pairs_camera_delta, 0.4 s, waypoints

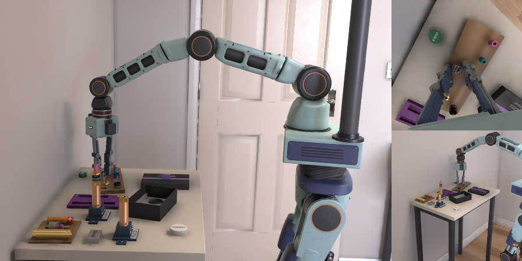R -313 131 1562, -3 98 21, 62 -15 77, 29. Base. Camera 498, 3 -98 -21

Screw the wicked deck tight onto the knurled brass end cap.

position x=+0 y=+0 z=+0 rotation rx=-0.3 ry=+0.0 rz=+0.4 grip=-29 | base forward=+1 left=+0 turn_left=+0.0
